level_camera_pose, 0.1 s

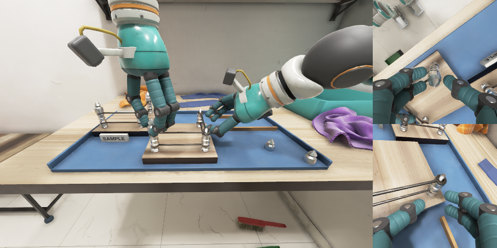R 67 151 305, -56 64 52, 35 -39 85, 27, tips 0 -23 145, 12 22 147, -12 22 147. L -66 109 212, 0 100 0, -79 0 62, 23, tips 0 21 146, 12 -19 146, -12 -19 147. Base. Head -1 28. Camera 203, 0 46 89, 100 0 0
R517538326444564552535461585027t500500500i500500500m500500500 L483527303500600500421500562023t500500500i500500500m500500500 B500500500 E500500

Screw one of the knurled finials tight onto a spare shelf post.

R517539326444564552535461585034t500493502i500499500m500499500 L483527303500600500402500522023i500501500 E500499
